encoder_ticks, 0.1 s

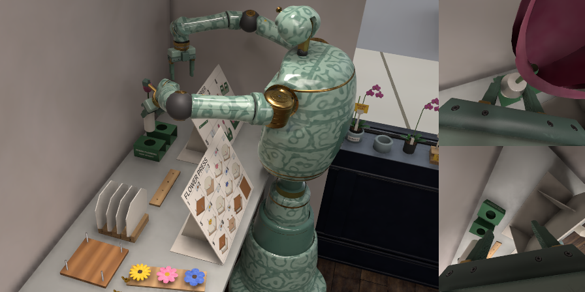R joints 106 13 -108 56 147 -101 107, 571 -98 278, -7 10 -99, -60 -80 -3, 80. L joints 103 39 -116 99 73 -47 67, 589 148 218, 58 -26 -77, -40 -92 1, 43. Torso joints 428. Base. Camera -339 1595 1303, 31 -74 -59, -91 -42 4
3249,2191,814,2680,3719,901,3268,80,3219,2486,729,3176,2879,1518,2816,43,428,0,0,2048

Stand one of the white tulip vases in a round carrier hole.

3249,2192,814,2682,3719,902,3268,80,3191,2404,744,3086,2951,1580,2657,37,428,0,0,2048
